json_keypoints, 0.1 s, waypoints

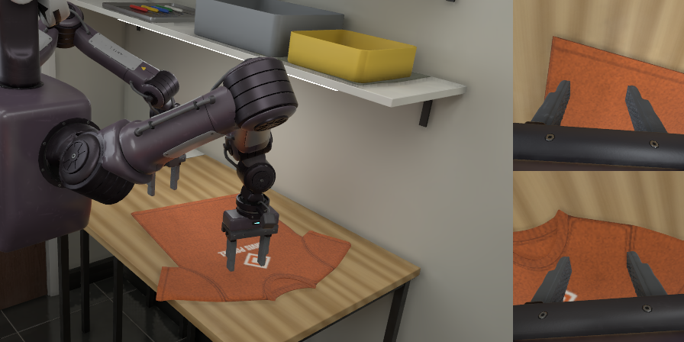R 401 -282 79, 0 0 -100, -94 35 0, 63. L 488 118 82, 0 0 -100, 100 -4 0, 63. Base. Camera -406 -981 722, 70 61 -37, 68 -72 10
{"right": {"points": [401.0, -281.9, 199.1, 440.2, -296.6, 79.2, 362.5, -267.4, 78.9]}, "left": {"points": [487.7, 117.0, 201.7, 529.3, 116.0, 81.8, 446.4, 119.1, 81.7]}, "base": [0.0, 0.0, 0.000]}

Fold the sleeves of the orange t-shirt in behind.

{"right": {"points": [398.0, -284.1, 185.9, 437.9, -296.3, 66.0, 358.6, -271.9, 65.8]}, "left": {"points": [486.4, 120.2, 187.1, 527.8, 116.0, 67.1, 445.3, 125.6, 67.1]}, "base": [0.6, -1.0, 0.000]}
